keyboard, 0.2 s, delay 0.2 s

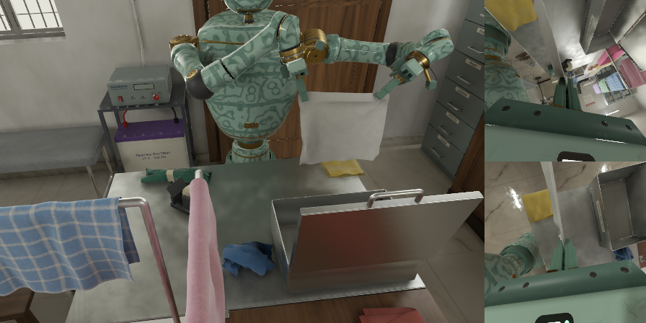R 175 447 936, 32 93 -17, 3 -19 -98, 2. L 409 450 940, -74 62 -26, -11 -50 -86, 2. Base. Camera 769, -2 59 81, 100 3 0

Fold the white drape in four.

-
